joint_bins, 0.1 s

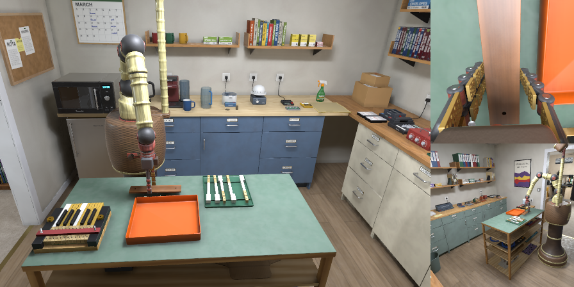R joints -16 23 44 92 0 22 -72, 510 142 57, -1 -1 -100, 100 -1 -1, 55. Torso joints 399. Base. Camera 1715 334 853, -90 10 -42, 10 100 2

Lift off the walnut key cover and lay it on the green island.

127 130 129 127 128 125 129 88 128 128 128 128
